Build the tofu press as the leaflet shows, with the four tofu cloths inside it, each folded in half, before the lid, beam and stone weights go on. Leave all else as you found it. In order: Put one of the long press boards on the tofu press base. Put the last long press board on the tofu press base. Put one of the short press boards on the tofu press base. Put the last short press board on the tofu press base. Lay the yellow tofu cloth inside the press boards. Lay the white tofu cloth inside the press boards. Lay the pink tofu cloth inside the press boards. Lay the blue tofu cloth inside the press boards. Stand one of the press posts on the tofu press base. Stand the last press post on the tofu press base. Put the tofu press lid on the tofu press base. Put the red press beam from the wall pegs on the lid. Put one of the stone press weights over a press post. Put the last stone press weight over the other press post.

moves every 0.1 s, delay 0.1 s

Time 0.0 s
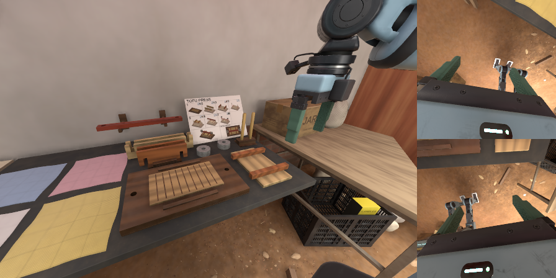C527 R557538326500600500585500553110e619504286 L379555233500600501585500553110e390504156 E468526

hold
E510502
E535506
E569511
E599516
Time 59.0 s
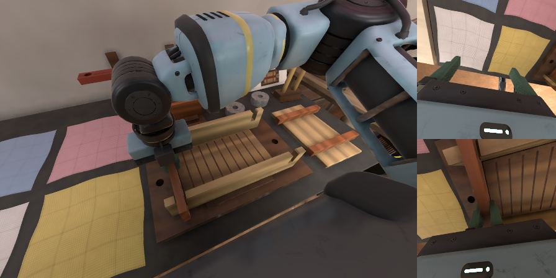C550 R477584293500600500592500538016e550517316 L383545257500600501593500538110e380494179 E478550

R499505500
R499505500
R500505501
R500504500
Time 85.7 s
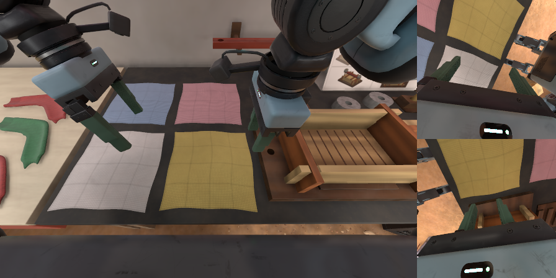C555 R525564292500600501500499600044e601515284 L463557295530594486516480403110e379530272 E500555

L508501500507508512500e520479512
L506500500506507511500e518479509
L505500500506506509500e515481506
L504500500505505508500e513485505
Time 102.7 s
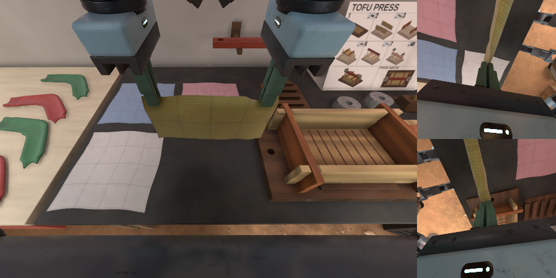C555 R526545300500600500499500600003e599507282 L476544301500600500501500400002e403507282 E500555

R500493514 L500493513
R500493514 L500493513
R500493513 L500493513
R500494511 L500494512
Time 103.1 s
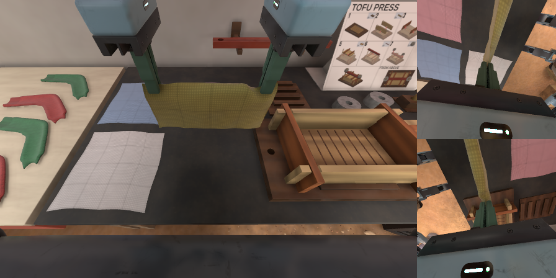C555 R526542305500600500499500600003e597507283 L476542307500600500500500400002e405507283 E500555

R500495509 L500496509
L500498505
hold
R500500500
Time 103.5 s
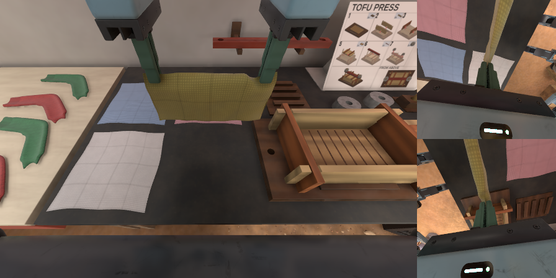C555 R526540309500600500499500600003e595506284 L476540310500600500501500400002e406506283 E500555

hold
hold
B500499500
B500496500
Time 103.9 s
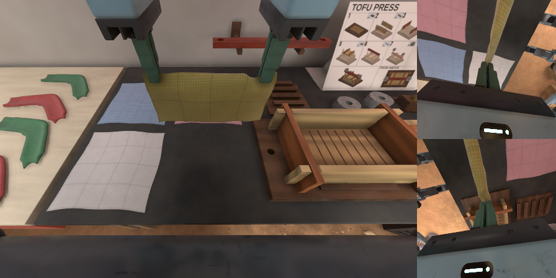C555 R526540309500600500499500600003e595507284 L476540311500600500501500400002e406506283 E500555

B500493500
B500489500
B500486500
B500483500
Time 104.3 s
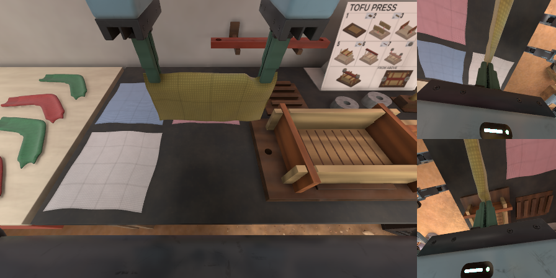C555 R526540309500600500499500600003e595506284 L476540311500600500501500400002e406506283 E500555

B500480500
B500477500
B500475500
B500472500
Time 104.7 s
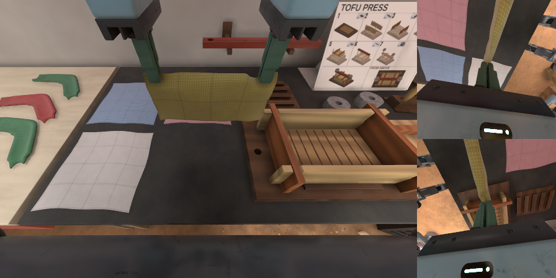C555 R526540309500600500499500600003e595507284 L476540311500600500501500400002e406506283 E500555

B500469500
B500467500
B500466500
B500465501
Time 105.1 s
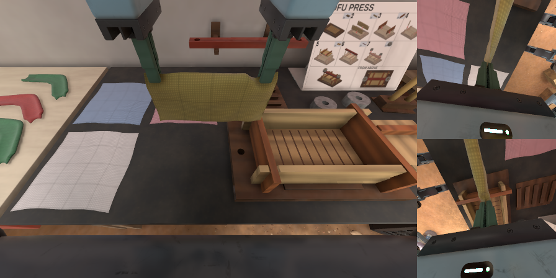C555 R526540309500600500499500600003e595507284 L476540311500600500501500400002e406506283 E500555

B500463501
B500462500
B500462500
B501461500
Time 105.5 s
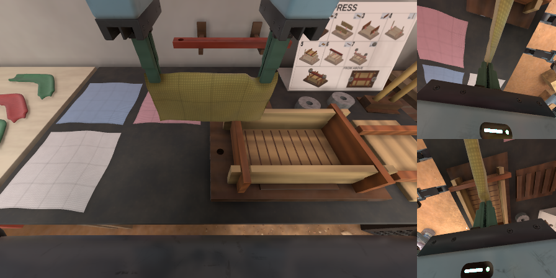C555 R526540309500600500499500600003e595507284 L476540311500600500501500400002e406506283 E500555

B501461500
B500461500
B500462500
B500463500
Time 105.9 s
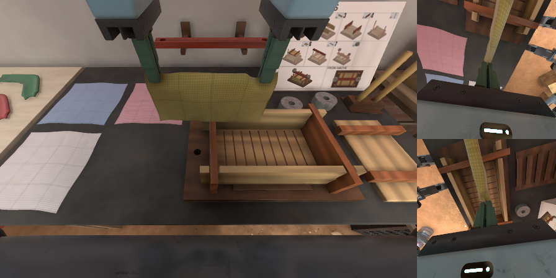C555 R526540309500600500499500600003e595506284 L475540311500600500501500400002e406506283 E500555

B500465500
B500466500
B500468500
B500470501
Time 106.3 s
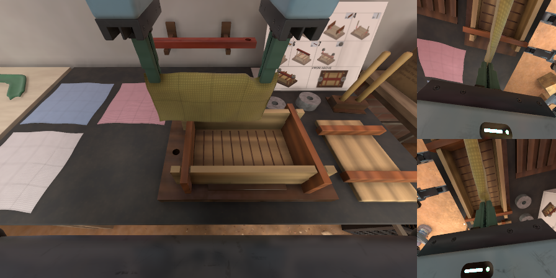C555 R526540309500600500499500600003e595506284 L475540311500600500501500400002e406506283 E500555

B500472501
B500475500
B500478500
B500480500
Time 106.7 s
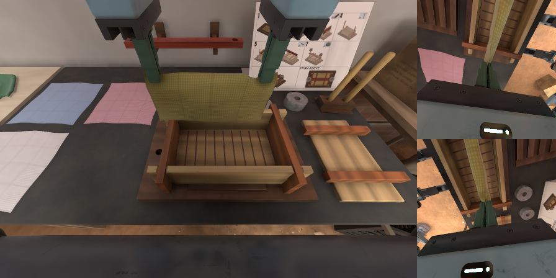C555 R526540309500600500499500600003e595507284 L475540311500600500501500400002e406506283 E500555

B500483500
B500487500
B500490500
B500493500
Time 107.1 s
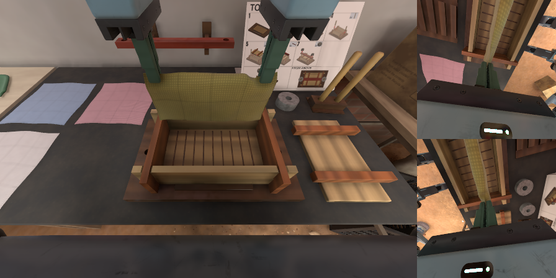C555 R525540309500600500499500600003e595507284 L475540311500600500501500400002e406506283 E500555

hold
hold
hold
hold
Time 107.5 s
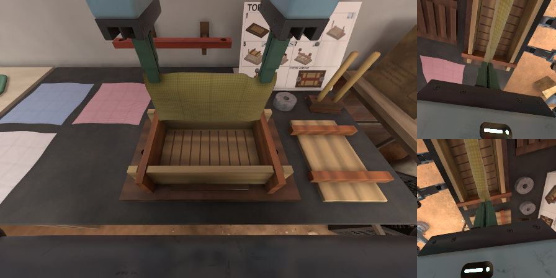C555 R525540309500600500499500600003e595507284 L475540311500600500501500400002e406506283 E500555

hold
R501504503 L501504503
R500509506 L500509506
R500513508 L500513508
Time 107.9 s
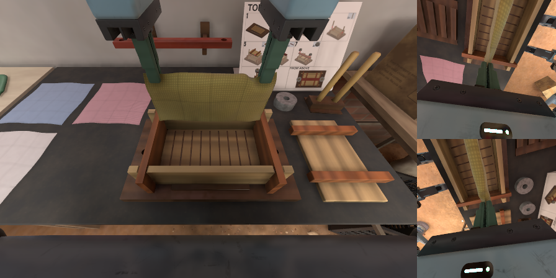C555 R526540309500600500499500600003e595507284 L476540311500600500501500400002e406507284 E500555

R501514508 L501514509
R501515508 L501515509
R500515508 L501515508
R500514508 L500514508
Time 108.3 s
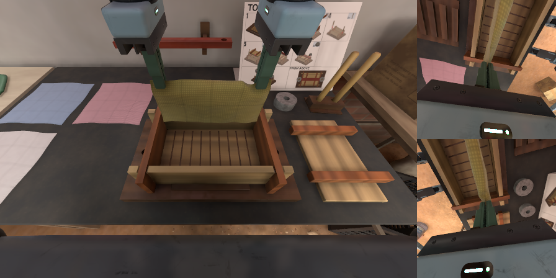C555 R526547313500600500499500600003e595510285 L476546315500600500501500400002e407510285 E500555

R500514507 L500514507
R501514506 L500514506
R500514506 L500514506
R500514506 L500514505e499504501
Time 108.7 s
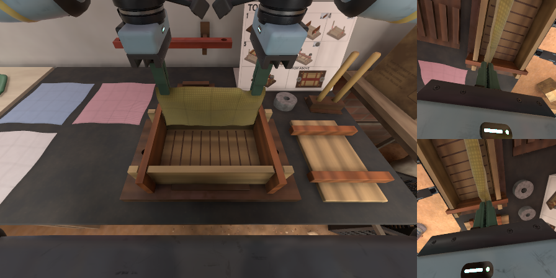C555 R526553316500600500499500600003e595514287 L476553318500600500500500400002e407514287 E500555

R500514506 L500514505
R500513505 L500513505
R500513503e501502500 L500513503
R500512498501500500500e504503499 L500512498501500500500
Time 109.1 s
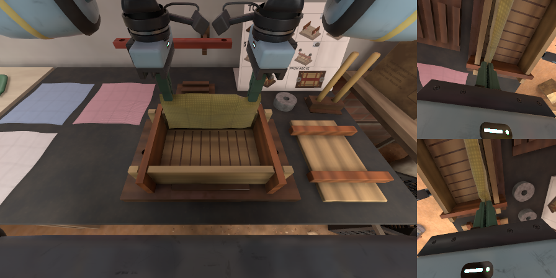C555 R526559318500600500499500600003e595518288 L476559320500600500501500400002e407516287 E500555

R500511493e505504499 L500512494
R500511491501500500500 L500511491501500500500
R500511491501500500500 L500511490501500500500
R500512490501500500500 L500511490
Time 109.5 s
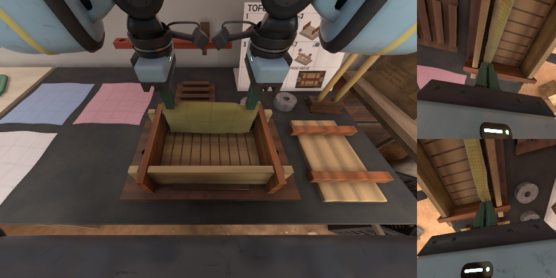C555 R526564316500600502499498600003e597519287 L476564318500600501501501400002e405519287 E500555

R500511490501500500500 L500511490501500500500
R501511490501500500500 L500510489
R500511490501500500500 L500510489501500500500
R500510489501500500500 L500511490502500500500
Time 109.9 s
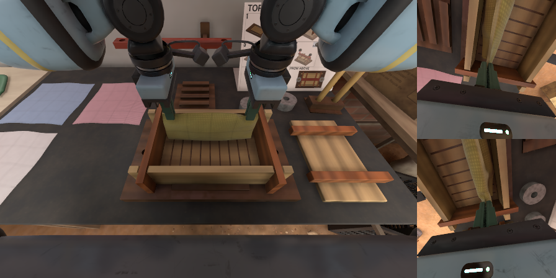C555 R526569312500600503499497600003e599521287 L476569314500600503500503400002e403521287 E500555

R500510489501500500500 L500511490
R500511490501500500500 L500511490501500500500
R500511490501500500500 L500511490
R500511490502500500500 L500511490501500500500
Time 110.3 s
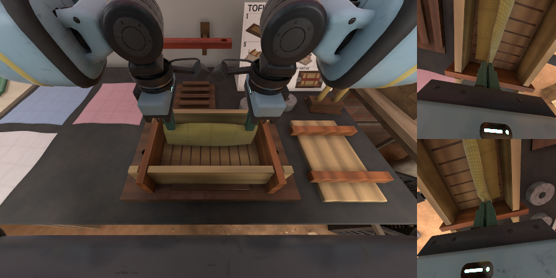C555 R526574307500600505499495600003e601523287 L476574309500600505500505400002e401523287 E500555

R500511490 L500510489501500500500e495500498
R500511490501500500500 L500510489502500500500
R500511489501500500500 L500511490
R500511490501500500500e503500499 L500511490501500500500
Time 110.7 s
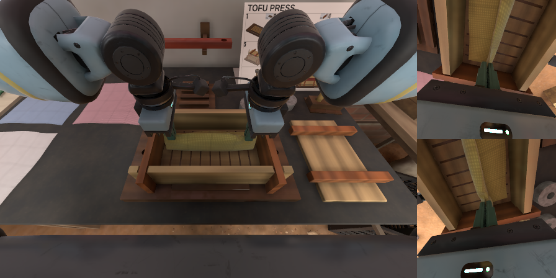C555 R526579303500600507499493600003e602525286 L476578305500600507500507400002e400524286 E500555

R500511490501500500500 L500511490
R500510490501500500500 L500511489501500500500
R500510490501500500500 L500510490502500500500
R500511490501500500500 L500510490
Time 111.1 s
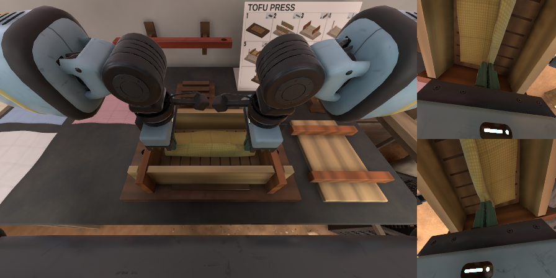C555 R526583298500600509499491600003e603526286 L476583300500600509500509400002e399526286 E500555

R500511490502500500500 L500511490501500500500
R500511490 L500511490501500500500
R500511490501500500500 L500511490501500500500
R500510490 L500509491501500500500
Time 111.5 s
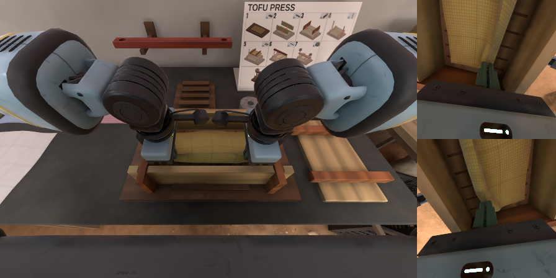C555 R526588294500599511500489599003e603528286 L476588296500599511500511401002e399528286 E500555

R500507492501500500500 L500507492501500500500
R500504496 L500505495
R500502499
hold
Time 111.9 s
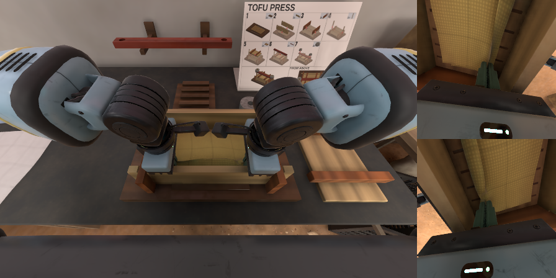C555 R526591291500599512500488599003e603530287 L476591292500599512500512401002e399529287 E500555

hold
R501500499
R501500498499500500500 L500500499499500500500
R500500498498500500500 L500500498498500500500
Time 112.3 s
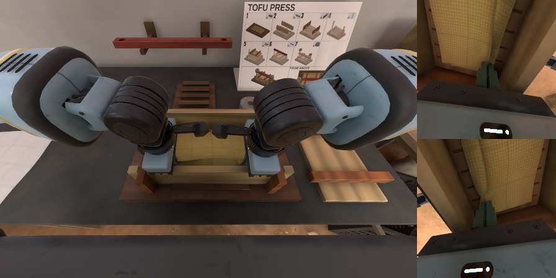C555 R526591290500599512500488599003e603530287 L476591292500599512500512401002e399530287 E500555

R500500498498500500500 L499500498498500500500
R500500498498500500500 L499500498498500500500
R500500498498500500500 L500500497498500500500
R500500498498500500500 L500500498498500500500
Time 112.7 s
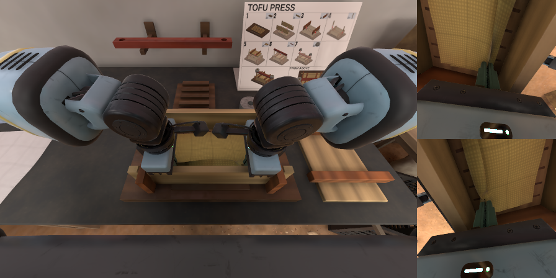C555 R526591289500600509500491600003e603530287 L476591291500600508500508400002e399530287 E500555

R500500498498500500500 L500500498
R500501498 L500500498498500500500
R500501498498500500500 L500500497e501498500
L500500499499500500500e501497500
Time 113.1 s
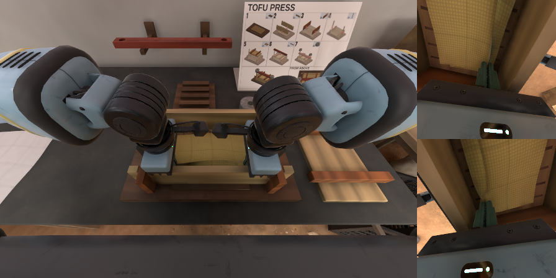C555 R526591288500600506500494600003e603530287 L476591290500600506500506400002e399530287 E500555

hold
L500500500
hold
R500500500500500500514 L500500500500500500513
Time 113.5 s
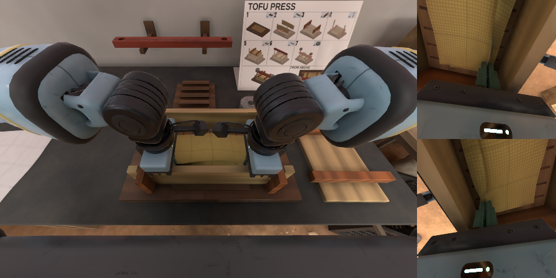C555 R526591288500600505500495600003e603530286 L476590290500600505500505400002e399529286 E500555

hold
hold
hold
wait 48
R500495500 L500495500
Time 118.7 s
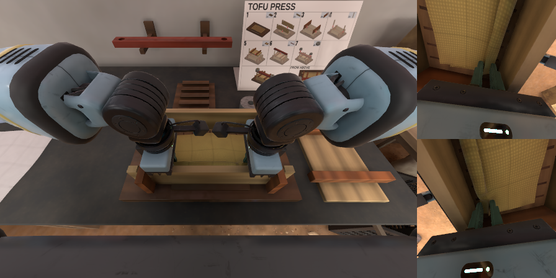C555 R526591288500600505500495600017e603530286 L476590290500600505500505400015e399529286 E500555

R500490500 L500489499
R500484499e498488498 L500484500e500489498
R500481499e499485498 L500481500499500500500e501487497
R500480500499499500500 L500480500e499488498
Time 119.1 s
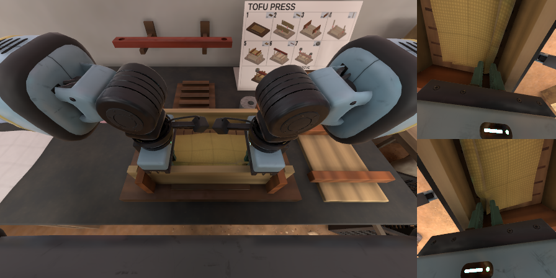C555 R526587288500600505500495600017e603528286 L476587290500600505500505400015e399527286 E500555

R500480500e501495500 L499481500e499490498
R500479500e499489498 L500480500e500487497
R500479500500501500503 L500479500499500500504e500488497
R500479502499500500500 L500479502
